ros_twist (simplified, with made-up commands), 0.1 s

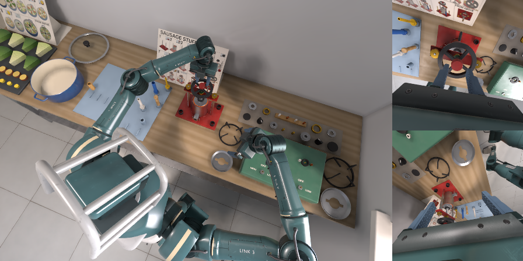R 441 -185 326, 10 41 -91, -100 2 -10, 110. L 594 115 315, -1 -1 -100, 30 -95 1, 41. Base. Camera 137 -178 1081, 29 20 -93, 61 -80 2

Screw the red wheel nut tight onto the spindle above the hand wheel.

right_twist: {linear: {x: 0.008, y: 0.067, z: -0.011}, angular: {x: 0.19, y: 0.15, z: -0.17}}
right_gripper: {position: 0.110}
left_twist: {linear: {x: 0.000, y: 0.000, z: 0.000}, angular: {x: 0.00, y: 0.00, z: 0.00}}
left_gripper: {position: 0.041}
cmd_vel: {linear: {x: 0.000, y: 0.000}, angular: {z: 0.00}}
